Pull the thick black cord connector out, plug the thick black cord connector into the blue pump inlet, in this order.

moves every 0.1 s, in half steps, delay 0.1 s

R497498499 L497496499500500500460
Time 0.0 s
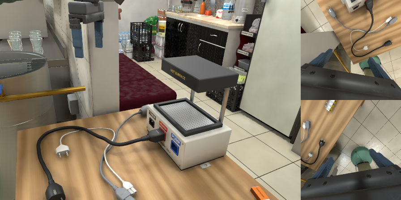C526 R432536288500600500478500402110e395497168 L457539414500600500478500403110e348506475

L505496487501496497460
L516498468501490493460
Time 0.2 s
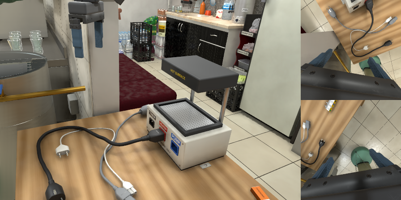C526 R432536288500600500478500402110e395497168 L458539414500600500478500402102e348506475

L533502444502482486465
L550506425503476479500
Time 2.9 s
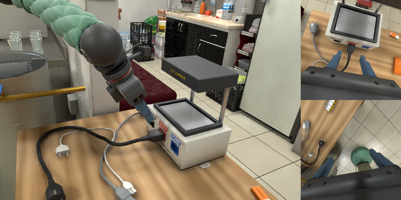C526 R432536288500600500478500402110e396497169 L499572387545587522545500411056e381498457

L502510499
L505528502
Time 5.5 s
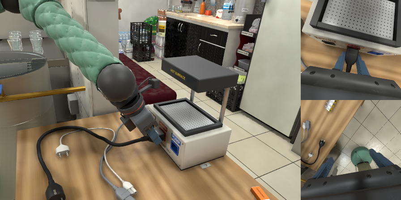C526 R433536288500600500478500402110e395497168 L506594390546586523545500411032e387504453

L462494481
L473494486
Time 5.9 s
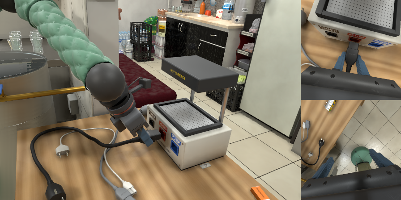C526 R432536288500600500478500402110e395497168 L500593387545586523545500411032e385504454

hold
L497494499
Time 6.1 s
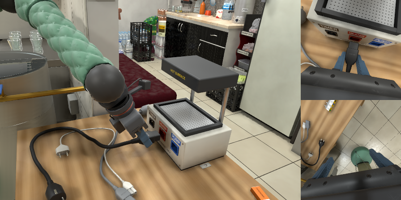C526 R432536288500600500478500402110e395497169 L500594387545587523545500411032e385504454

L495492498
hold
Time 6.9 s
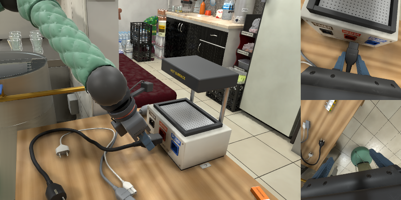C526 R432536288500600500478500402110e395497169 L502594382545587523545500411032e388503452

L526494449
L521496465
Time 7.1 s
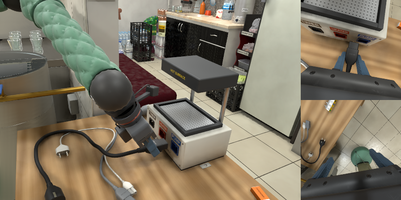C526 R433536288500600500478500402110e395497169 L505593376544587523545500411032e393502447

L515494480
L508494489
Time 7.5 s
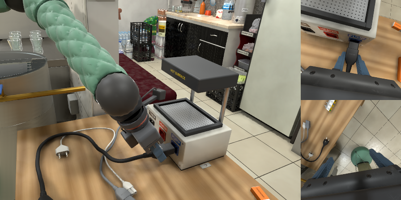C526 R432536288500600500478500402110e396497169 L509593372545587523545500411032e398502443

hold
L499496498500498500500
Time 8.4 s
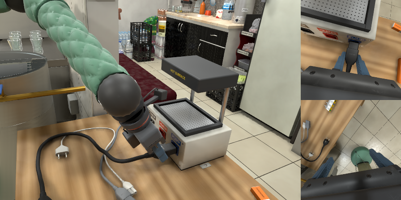C526 R432536288500600500478500402110e396497169 L510593373545586523546500411032e398502442

L512494505
L512494505
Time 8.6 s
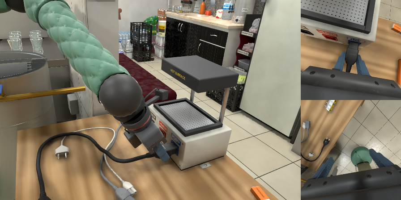C526 R432536288500600500478500402110e396497169 L511594373545586523546500411032e399501442

L515496508
L521496512
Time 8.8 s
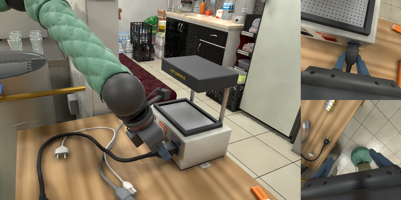C526 R432536288500600500478500402110e396497169 L512593374545586523545500411032e399501442

L523496511
L524496513
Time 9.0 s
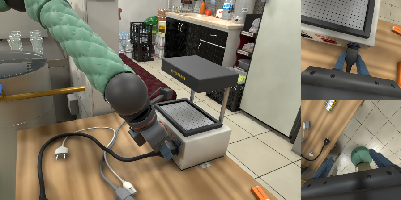C526 R432536288500600500478500402110e396497169 L513593374545587523545500411032e399501441

L525496515
L524496513
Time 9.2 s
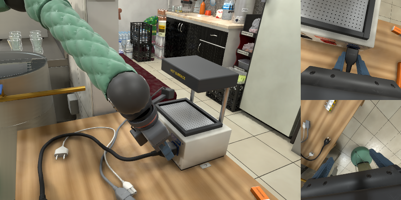C526 R432536288500600500478500402110e396497169 L514593375544587523545500411032e400502441

hold
hold
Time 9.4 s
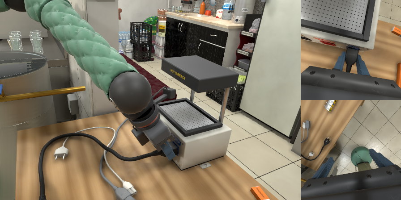C526 R432536288500600500478500402110e396497169 L514593375544587522545500411032e400502440

L510496506
L502496504
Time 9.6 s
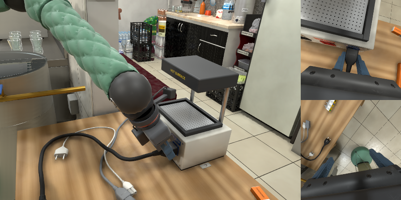C526 R432536288500600500478500402110e396497169 L514593375544587522545500411032e400502440

L495496498
L489496496
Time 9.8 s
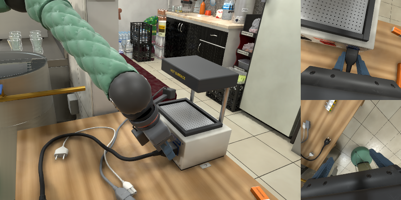C526 R433536288500600500478500402110e396497169 L514593375544587523545500411032e400502441

hold
hold
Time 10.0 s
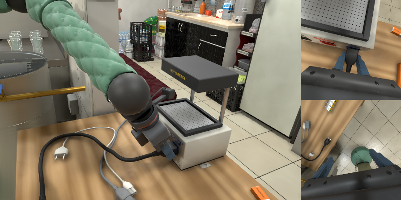C526 R433536289500600500478500402110e396497169 L514594375545586523545500411032e399502441

L493494499
L496494500500500500530
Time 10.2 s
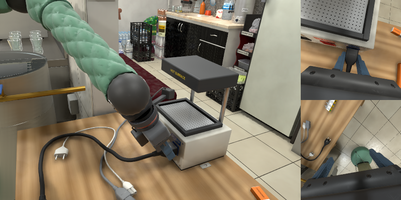C526 R433536288500600500478500402110e396497169 L514594375545586523545500411032e399502441

hold
L497494499
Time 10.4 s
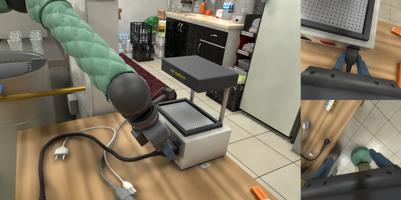C526 R432536288500600500478500402110e395497168 L514594375545586523545500411044e399502441

L500496500
L499496498
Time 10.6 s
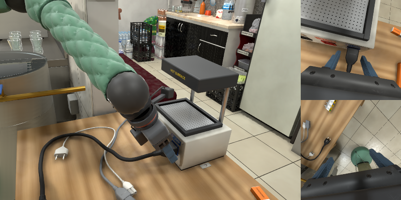C526 R432536288500600500478500402110e395497169 L514593375545586523545500411062e399502442

L490478494e510492488
L479454488
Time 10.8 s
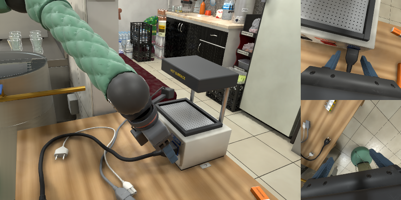C526 R432536288500600500478500402110e396497169 L514593375545586523545500411062e399502441

L465428484
L457412481
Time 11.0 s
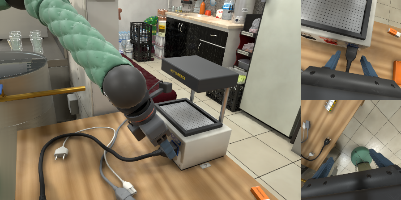C526 R433536288500600500478500402110e396497169 L512587373545586523545500411062e398500442

L459408480e489474505
L462416481e492470502
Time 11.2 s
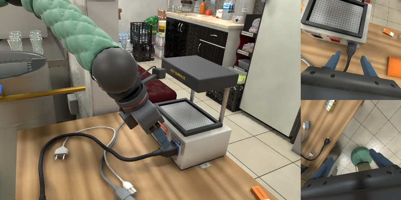C526 R432536288500600500478500402110e395497169 L507578371546586523545500411062e395498445

L471432485
L480452490
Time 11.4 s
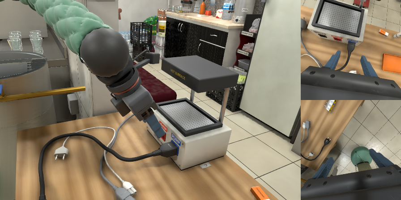C526 R432536288500600500478500402110e396497169 L503569370546586523545500411062e393494446

L488468493
L493480495
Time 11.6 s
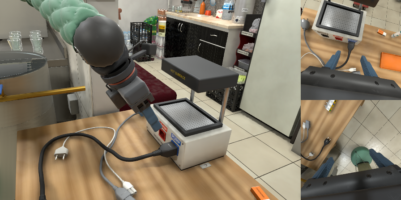C526 R432536288500600500478500402110e396497169 L502565369545586523545500411062e392493447

hold
hold
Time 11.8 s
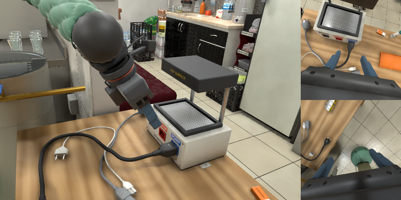C526 R432536288500600500478500402110e396497169 L501564369545586523545500411062e391492447

hold
hold
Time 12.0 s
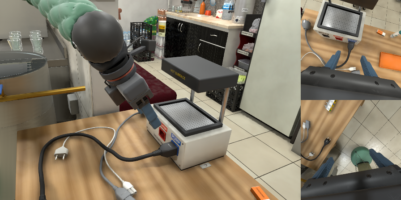C526 R432536288500600500478500402110e396497169 L501564369545586523545500411062e391492447

L497496499
hold
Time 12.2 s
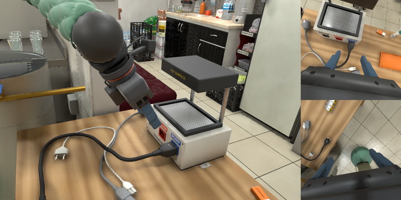C526 R432536288500600500478500402110e396497169 L501564369545586523545500411062e391492447

hold
hold
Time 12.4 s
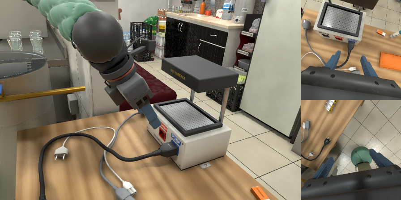C526 R432536288500600500478500402110e396497169 L501564369545586523545500411062e391492447

hold
hold
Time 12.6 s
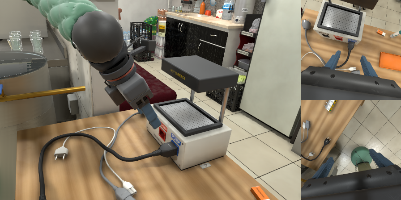C526 R432536288500600500478500402110e396497169 L501564369545586523545500411062e391492447

done
